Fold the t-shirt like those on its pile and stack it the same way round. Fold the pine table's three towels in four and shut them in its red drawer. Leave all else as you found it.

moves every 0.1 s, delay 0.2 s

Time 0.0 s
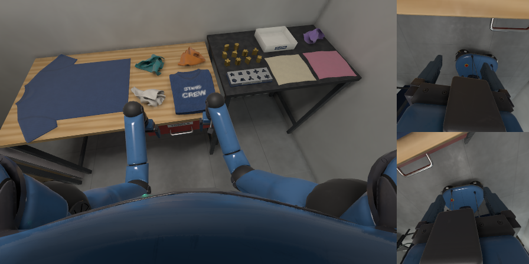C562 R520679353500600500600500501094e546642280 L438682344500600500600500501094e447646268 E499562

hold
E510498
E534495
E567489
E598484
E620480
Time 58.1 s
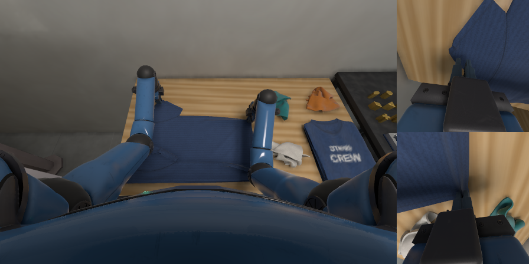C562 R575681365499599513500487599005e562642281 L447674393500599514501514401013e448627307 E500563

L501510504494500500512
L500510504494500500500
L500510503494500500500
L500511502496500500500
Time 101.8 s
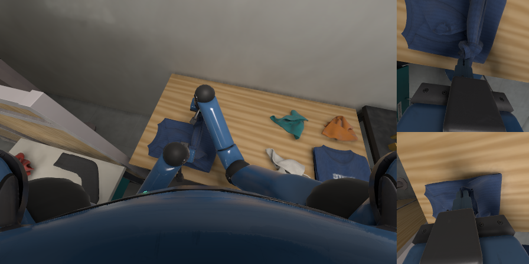C562 R505665366492596527596514477004e541639283 L490665311508594532597500476003e439646238 E500563

R499500500 L499500500
R497501501 L497501500
R495503502500500501500 L495503501499500499500
R491505503501500502500 L491506501498500499500
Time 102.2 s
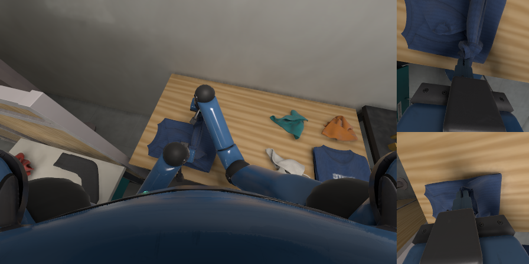C562 R504666366492596527596514477004e541639283 L490665311508594532597500476003e439646237 E500563

R488507504501500502500 L487508502497501499500
R485509505501499502500 L485509503497501498500
R483510506501499503500 L484510503497501498500
R483511505501500503500 L483511503497501499500
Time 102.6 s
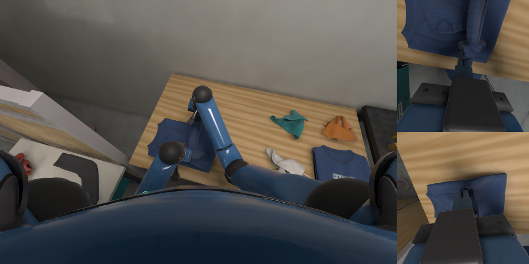C562 R500668367490596527596516477004e539639284 L485668312510595529597497475003e439646234 E500563

R484511505501500503500 L483511503497501499500
R484511506501499503500 L484511503496500498500
R484511506501499503500 L484511503496500498500
R484512505501500503500 L484512504496501498500
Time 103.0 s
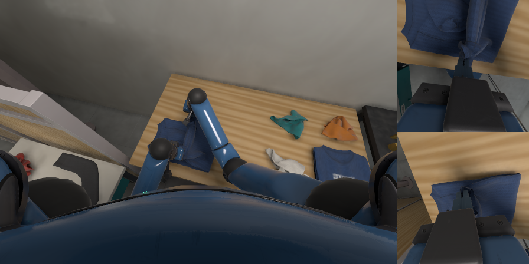C562 R493673370486595528595520478004e537638285 L478673313513596524596493474003e442645230 E500563

R485512504501500503500 L484513504496501498500
R485512505501500503500 L484513504496500499500
R485512505501500503500 L485512504496500499500
R485513505501499503500 L485512504496501498500
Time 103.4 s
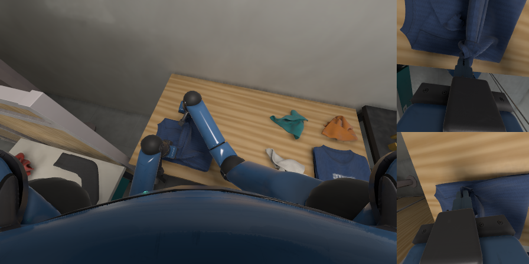C562 R485680373482594529594525478004e535636287 L470680315517597517596488474003e445645230 E500563

R486513504501499503500 L485513503496501498500
R486513504501500503500 L485514504496500498500
R485512505501500503500 L485513504496500498500
R485512505501499503500 L485513504496500498500
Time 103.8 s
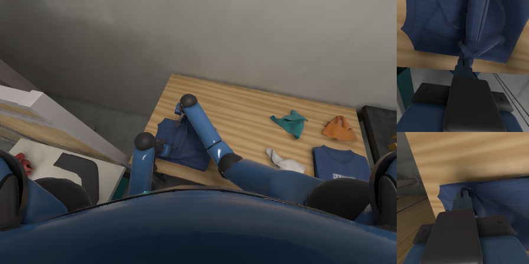C562 R479685374478593530593529479004e533635289 L464685317520597511595484474003e449646233 E500563

R486513504501499503500 L485513504496501498500
R485513504501500503500 L485512504496501498500
R485512504501500503500 L485512504496500498500
R486512504501500503500 L486513504496500497500
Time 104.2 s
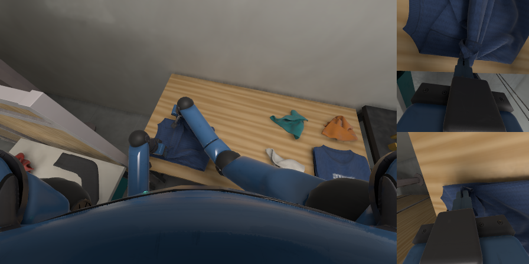C562 R472691376474592531592533480004e530633291 L457691319524597505594478474003e450647238 E500563

R485512505501500504500 L486513504495501497500
R485513504502499504500 L485512504496501497500
R486512504502499503500 L485512504496500497500
R487511503501500503500 L487511503496500498500
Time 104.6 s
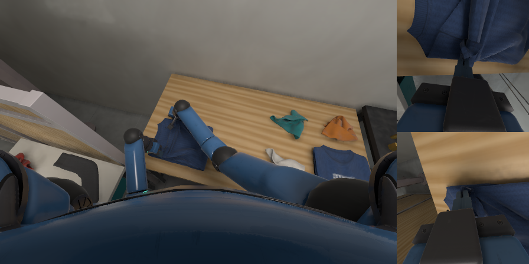C562 R466697379470590532591538480004e527629295 L451697321528596498593472475003e450647245 E500563

R488508503 L488509503497501498500
R492507503501499502500 L491507502498501498500
R495504502 L494505501498500499500
R498502501500500501500 L497502500
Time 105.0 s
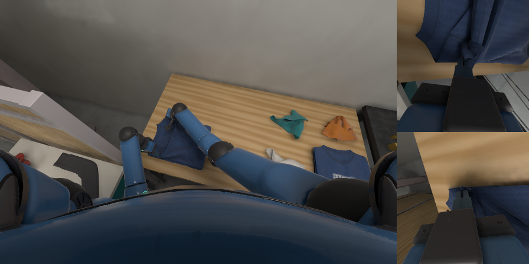C562 R460702380466588533589541482004e523625298 L445702322533594493591467476003e449648250 E500563

hold
hold
L500500500
R499500500500500500514 L500500500500500500515
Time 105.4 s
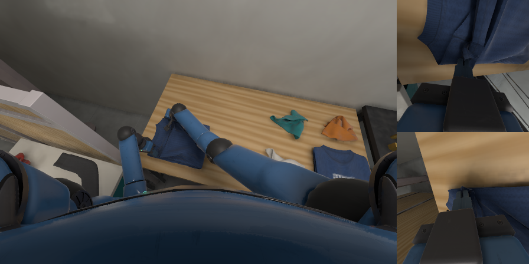C562 R459702380465588533589542482004e522625299 L444702322533594491591466476003e448648251 E500563

R498499500 L498500500
R497497501500500500531 L497499501500500500532
R495496501 L496498502
R494496501 L494497502
R495497501 L494497501
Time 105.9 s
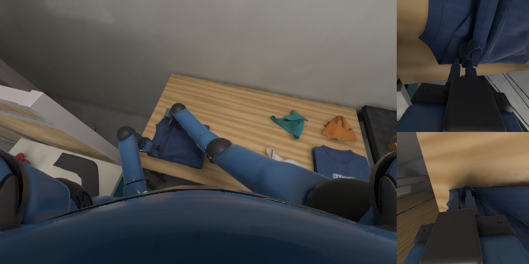C562 R458701381465588533589542482031e522624299 L443702323533594491591466476031e448648252 E500563

R495497501 L495497501
R496493501 L496494501
R497488500 L497489501
R500481498 L499482500
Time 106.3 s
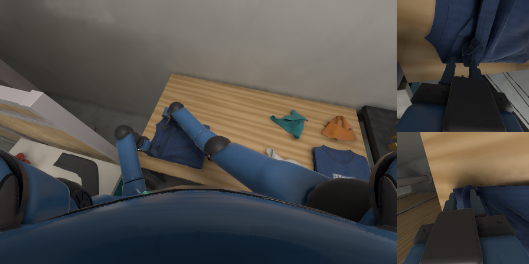C562 R456699381465588533589542482035e520622300 L440700323533594492591466476035e448647253 E500563

R502477496 L500477499
R502484497 L501484499
hold
R500500500
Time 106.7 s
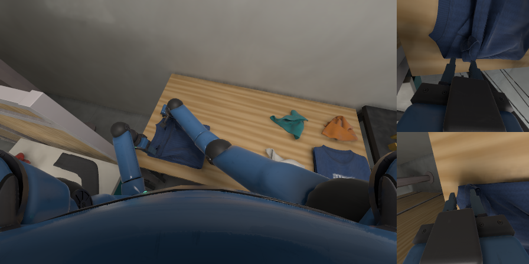C562 R456692380465588533589542482035e522626297 L440693323533594492591466476035e448647254 E500563

hold
hold
hold
hold
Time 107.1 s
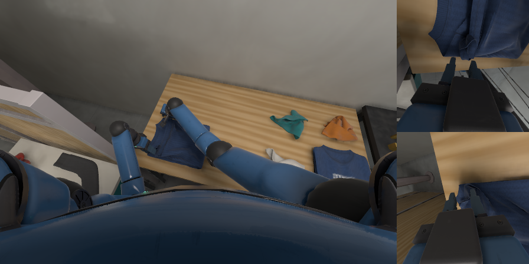C562 R456691380465588533589542482035e523626297 L440693323533594491591466476035e448647254 E500563

hold
hold
hold
R505499495 L500498502500500501500
R511498489499500499503 L500497504501500502503
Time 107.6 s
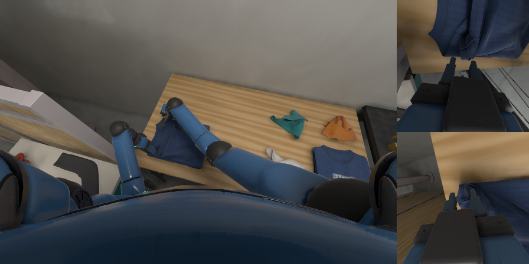C562 R456691380465588533589542482035e522626297 L440693323533594491591466476035e448647254 E500563

R518497482 L502496507501500503500
R524496476499500498505 L503495510501500504505
R528496471498500497500 L503494513501500504500
R530496469497500497505 L504494515501500505500
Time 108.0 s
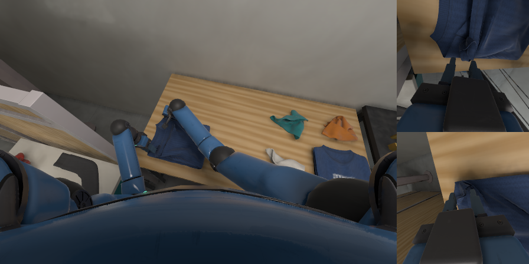C562 R462690374466589532590541482035e529634289 L441691326530595492592469476035e447647255 E500563

R530497468497500497500 L505495517501500505500
R529498467497500497500 L505495518502500505504
R528498467497500497500 L506496519502500506500
R527498468497500497503 L507497520502500505500
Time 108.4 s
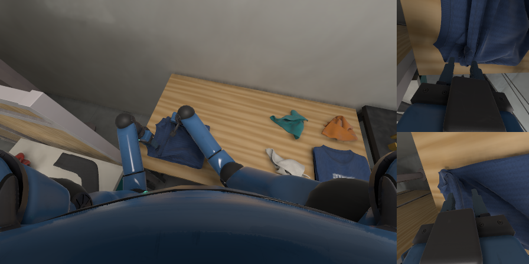C562 R477688358471591528591535480042e539642276 L443689334521598494594478475044e447647260 E500563

R525499469497500497500 L507498520501500505500
R524501468497500497500 L509498521501500506503
R523501467 L515499522502500506500
R523501466498500498503 L521500524502500506500
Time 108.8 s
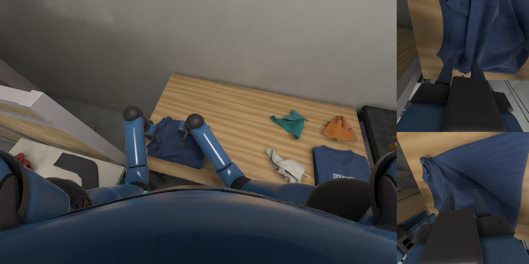C562 R487688346474593525593531479045e547646264 L446688342514599496596486475047e447646268 E500563

R524501464498500498500 L529499525502500506500
R523501464498500498500 L536499525502500506500
R521502466 L541500524502500506500
R518502469498500498500 L543500522502500506503
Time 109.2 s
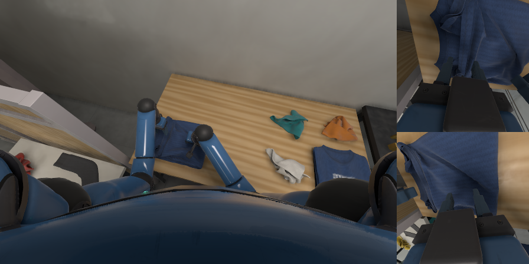C562 R497688330477595523593528478048e556648250 L457688353504600498597495475047e451643277 E500563

R514502473 L543499519502500505500
R510502477498500498503 L543499516502500505500
R505502482 L541500511502500505500
R502503487499500499500 L539501507502500505500
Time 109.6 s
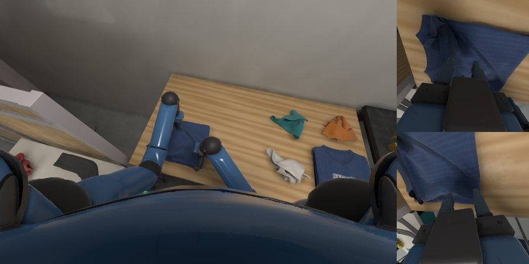C562 R504689317479596521594525477048e563647240 L476688362495600501597505475047e460639286 E500563

R500504490498500499500 L539503505501500504500
R499504491498500499500 L540504504501500503500
R500506492498500499500 L541506502501500503500
R500507493 L540508500501500504500
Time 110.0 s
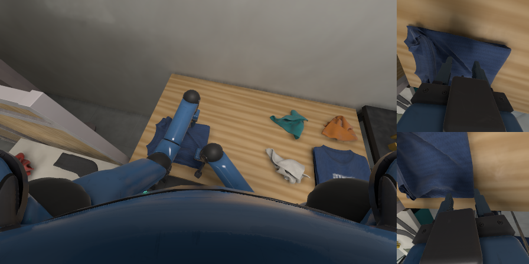C562 R505690311481596518594523477051e565647239 L494689365487599503596513475050e469635292 E500563

R499506494499500499500 L537508498501501503500
R500505496499500499500 L533507496501501502500
R500504498499500500500 L525505496501500502500
R500503499499500500500 L517504497
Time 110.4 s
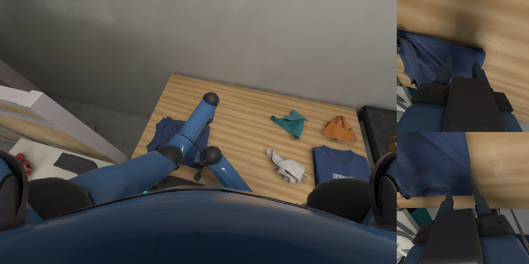C562 R505693308483597516595521476051e566646238 L512693365481598505595519475050e479629296 E500563

L509502499
hold
L500499500
hold
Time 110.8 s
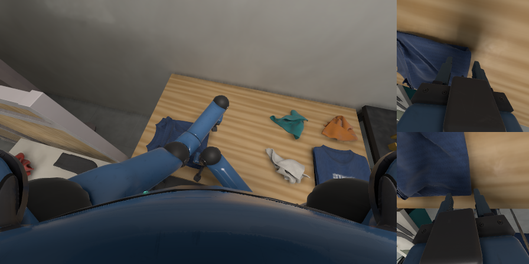C562 R505694308483597516595521476051e566646238 L517694364480598505595521475050e483627297 E500563

hold
hold
R499502501 L499502500
R499505502 L498505500
R499507502499500499500 L497507499
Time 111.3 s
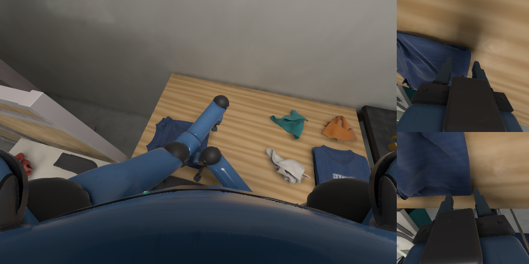C562 R505695308483597516595521476051e566646238 L517694364480598505595520475050e483627297 E500563

R499509502 L497509499500500499500
R499512502499500499500 L497512499
R499513502499500499500 L497514500500500499500
R499513502499499499500 L498514500500500498500
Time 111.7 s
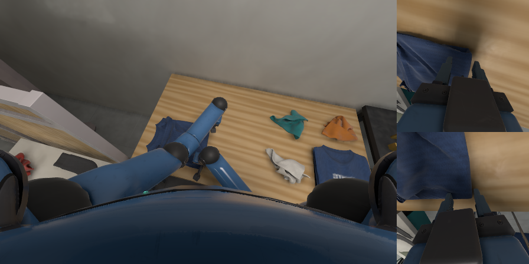C562 R505699309484598514595519476051e565647239 L516699364481598505595520475050e482627296 E500563

R499513501499499499500 L498514500
R499512500 L498513500
R499511500 L499511500
R500508500 L500508500
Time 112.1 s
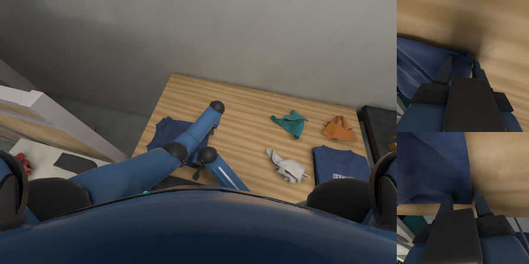C562 R504705310485598513596518476051e564647241 L515705364483598505595518475050e482627297 E500563

R500505500 L501505500
hold
L500501500
hold
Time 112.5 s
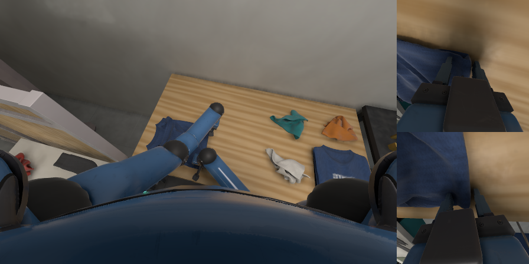C562 R504707310485598513596518476051e564647241 L515708364483598505595518475050e482626298 E500563

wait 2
R500501500 L499502500
R500502500 L499503500
R499503500 L499504500
R499503500500500500487 L499504500500500500488
hold
R500503500
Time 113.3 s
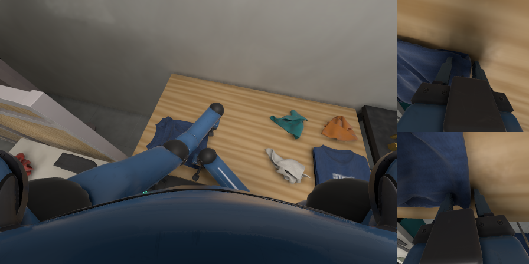C562 R504708310485598513596517476051e564647242 L515708364483598505595518475049e482626299 E500563

hold
hold
R500502500500501500497 L499503499500500500497
hold
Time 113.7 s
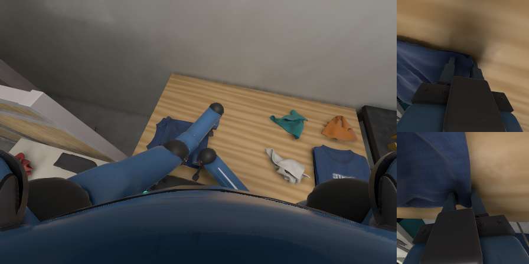C562 R504708310485598513596518476038e564647241 L515708364483598505595518475038e482626299 E500563

R500503501
R500503501500500500490 L500503499499500500490
hold
R500502500499500500497 L500504499499500499496
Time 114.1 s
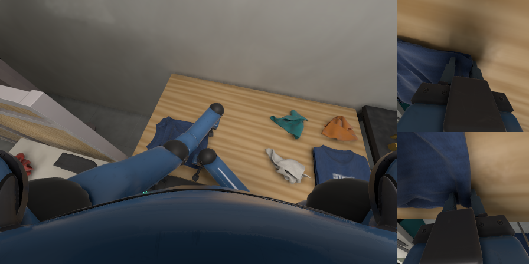C562 R504708310486598513595517476030e564647242 L515708364482598506595519475030e482626299 E500563

hold
R501503500500500499490 L500505499499500500490
R501503500500500499490 L500504499500500500490
R501504500500500500492 L499505499500500500490
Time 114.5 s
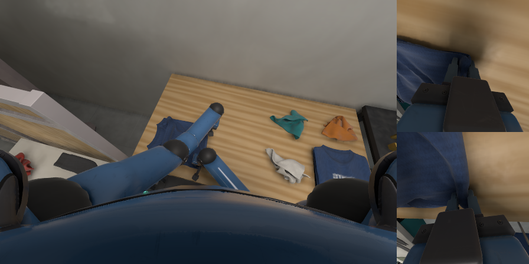C562 R504708310485598513595518476019e564647242 L515708364483598505595518475021e483626299 E500563

R501503500 L499505499499500499490
L499504499499500499490
hold
hold
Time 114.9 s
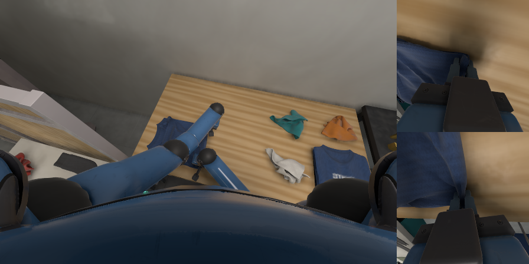C562 R504708310484598514595518476014e564647241 L515708365483598506595518475019e482626299 E500563

R501504501499500499508
hold
hold
R501503501500500499490 L498505499499500500494
